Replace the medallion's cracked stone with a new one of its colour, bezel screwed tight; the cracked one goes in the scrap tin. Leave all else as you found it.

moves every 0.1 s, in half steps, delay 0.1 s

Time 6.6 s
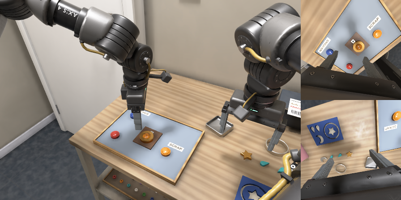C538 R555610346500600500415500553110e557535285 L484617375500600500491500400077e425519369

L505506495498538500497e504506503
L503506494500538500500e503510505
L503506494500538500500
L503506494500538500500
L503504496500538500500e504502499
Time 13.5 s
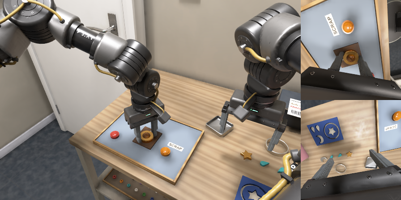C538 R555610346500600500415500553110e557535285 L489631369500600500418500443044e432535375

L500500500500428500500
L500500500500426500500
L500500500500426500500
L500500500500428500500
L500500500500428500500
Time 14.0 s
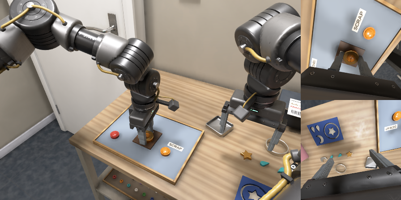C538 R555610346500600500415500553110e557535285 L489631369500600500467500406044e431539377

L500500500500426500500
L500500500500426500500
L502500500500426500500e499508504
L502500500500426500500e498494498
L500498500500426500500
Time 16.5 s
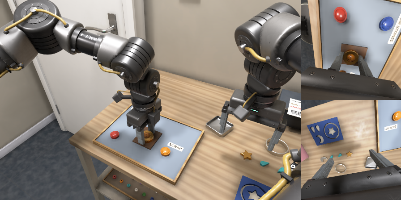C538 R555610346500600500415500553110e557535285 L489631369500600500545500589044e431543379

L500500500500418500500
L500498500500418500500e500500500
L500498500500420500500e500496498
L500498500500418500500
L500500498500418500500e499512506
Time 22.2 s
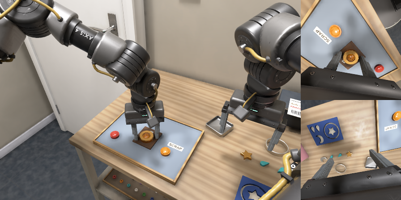C538 R555610346500600500415500553110e557535285 L489631369500600500400500503056e433529370

hold
L500500500500502500500
hold
L500498500500500500460
L500498500500500500460
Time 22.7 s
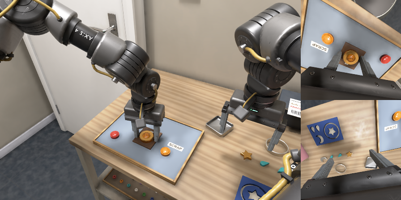C538 R555610346500600500415500553110e557535285 L489631369500600500405500530056e433528368

L500500500500500500460
L500500500500500500490
L500500500500500500490
L500500500500500500490
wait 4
L500500500500464500500
L500500500500428500500
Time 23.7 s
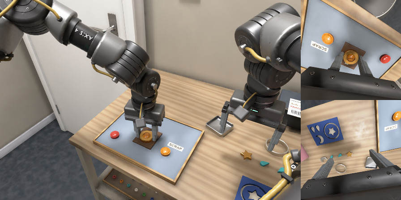C538 R555610346500600500415500553110e557535285 L489631369500600500404500527044e433528368

L500500500500416500500
L500500500500416500500
L500500500500416500500
L500500500500416500500
L500500500500416498500
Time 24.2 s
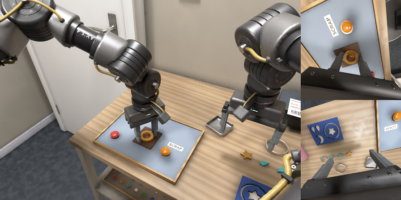C538 R555610346500600500415500553110e557535285 L489631369499600500417500444044e432533373

L500498500500414498500
L500498500500416500500
L500500498500416500500
L500500498500416500500
L500500500498422500500
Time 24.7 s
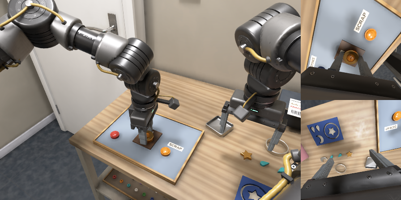C538 R555610346500600500415500553110e557535285 L489631369500600500483500401044e431539377

L500500500498452500500
L500500500500482500500
hold
hold
L500498500
hold
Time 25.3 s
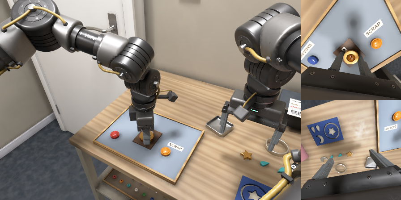C538 R555610346500600500415500553110e557535285 L489631369500600500505500400044e431541378

L500496500
L500496498
hold
hold
L500500500500510500500
L500502500500512500500
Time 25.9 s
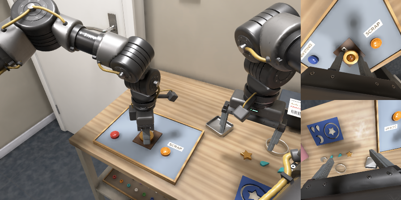C538 R555610346500600500415500553110e557535285 L489631369500600500504500400044e431540378

L500500500500474498500
L500500500500430498500
L500500500500410500500e499510504
L500500500500406500500e502504500
L500500500500408500500e500496498
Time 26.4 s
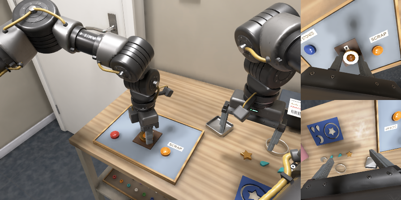C538 R555610346500600500415500553110e557535285 L489631369500600500542500409044e431542379

L500500500500406500500
L500500500500406500500e500504502
L500500500500408500500e500496498
L500500500500406500500e500498498
L500498500500406500500e500498498
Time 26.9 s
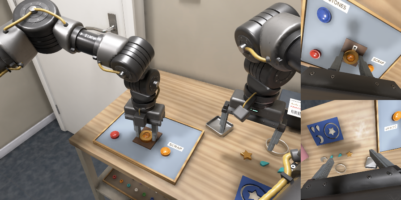C538 R555610346500600500415500553110e557535285 L489631369500600500597500474044e431542379

L500498500500406500500e500500500
L500498500500412500500e500496498
L500500500500440500500
L500500500500472500500
L500498500500490500500
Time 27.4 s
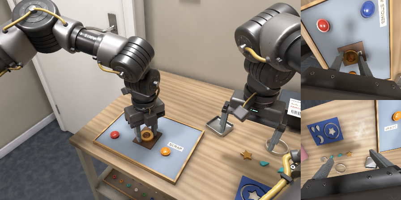C538 R555610346500600500415500553110e557535285 L489631369500600500587500550044e431542379

hold
hold
L500498500500466500500
L500498500500432500500e500498500
L500500500500422500500e498494500
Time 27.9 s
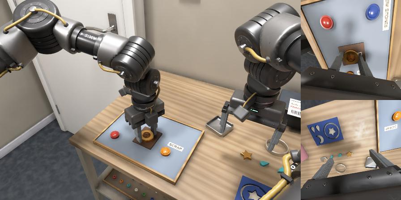C538 R555610346500600500415500553110e557535285 L489631369500600500573500568044e431543379

L500500500500422500500e498494498
L500500500500422500500e498498500
L500500500500422500500e500502502
L498500500500420500500e500498500
L498500500500420500500
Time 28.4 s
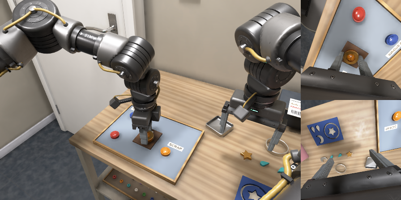C538 R555610346500600500415500553110e557535285 L489631369500600500516500599044e431542379

L498500500500420500500
L500498500500422500500e500500500
L500498500500422500500e501492496
L498498498500426500500
L498498498500450500500
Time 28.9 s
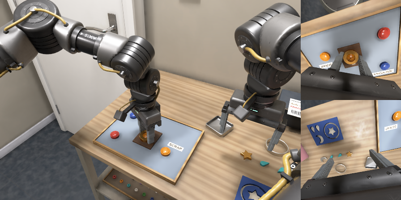C538 R555610346500600500415500553110e557535285 L489631369500600500438500579044e431543380

L498496500500478500500
L500496500500492500500
hold
hold
hold
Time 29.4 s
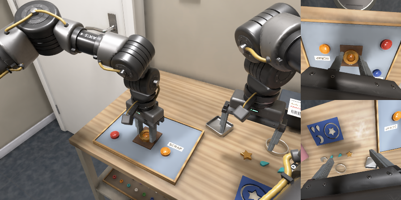C538 R555610346500600500415500553110e557535285 L489630369500600500426500567044e431544380

L500502500
L500504500
L498504500
L498504500500500500515
L500502500500500500512
hold
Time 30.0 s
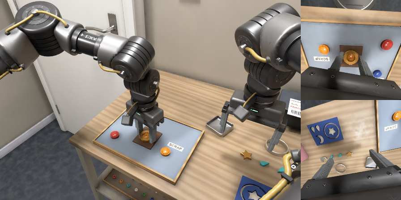C538 R555610346500600500415500553110e557535285 L489631369500600500426500567044e431545380

hold
L500500500500508500500
L500500500500544500500
L500500500500582500500e500476490
L500498498500598500500
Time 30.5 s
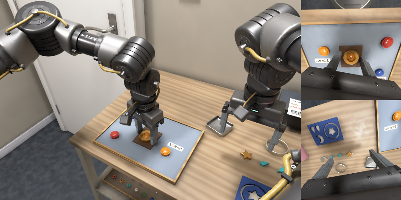C538 R555610346500600500415500553110e557535285 L489631369500600500436500577056e431544380

L498498498500604500500
L498500500500604500500
L500500502500602500500e501474484
L500498500500602500500
L500498498500602500500
